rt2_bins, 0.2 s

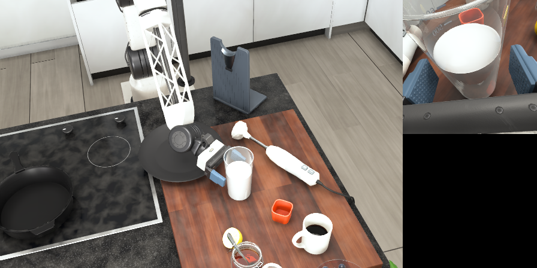R 868 158 119, 78 59 -21, 60 -80 0, 94. Camera 1868 -100 1283, -71 12 -69, 23 97 -7

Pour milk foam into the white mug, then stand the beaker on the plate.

0 138 135 127 128 128 128 0
